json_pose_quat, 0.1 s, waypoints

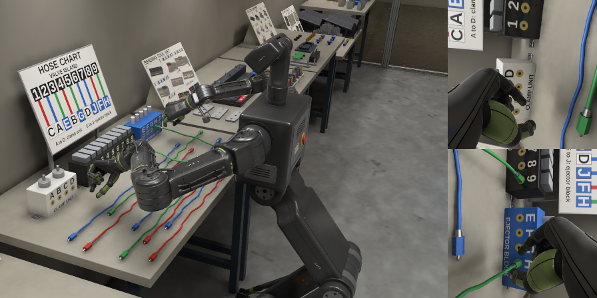R 553 -308 936, 47 -41 -78, 67 74 2, 13, tips 15 27 124, 15 67 126, 7 43 74, -10 40 66, -21 39 60. L 523 295 927, 32 54 -78, -88 48 -3, 14, tips 15 -26 124, 15 -67 125, 7 -44 74, -10 -40 66, -21 -39 59. Base. Camera -368 1544 1804, 31 -85 -43, -93 -36 5
{"right": {"position": [0.553, -0.308, 0.936], "rotation": [0.314, 0.344, 0.878, -0.110], "gripper": 0.013, "thumb": [0.015, 0.027, 0.124], "index": [0.015, 0.067, 0.126], "middle": [0.007, 0.043, 0.074], "ring": [-0.010, 0.040, 0.066], "little": [-0.021, 0.039, 0.060]}, "left": {"position": [0.523, 0.295, 0.927], "rotation": [0.294, -0.483, 0.809, 0.160], "gripper": 0.014, "thumb": [0.015, -0.026, 0.124], "index": [0.015, -0.067, 0.125], "middle": [0.007, -0.044, 0.074], "ring": [-0.010, -0.040, 0.066], "little": [-0.021, -0.039, 0.059]}, "base": [0.000, 0.000, 0.000]}

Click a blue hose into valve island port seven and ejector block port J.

{"right": {"position": [0.540, -0.299, 0.930], "rotation": [0.312, 0.450, 0.824, -0.144], "gripper": 0.014, "thumb": [0.015, 0.026, 0.124], "index": [0.015, 0.067, 0.125], "middle": [0.006, 0.043, 0.074]}, "left": {"position": [0.514, 0.372, 0.914], "rotation": [0.290, -0.573, 0.743, 0.189], "gripper": 0.013, "thumb": [0.015, -0.027, 0.125], "middle": [0.006, -0.043, 0.074], "little": [-0.021, -0.040, 0.060]}}
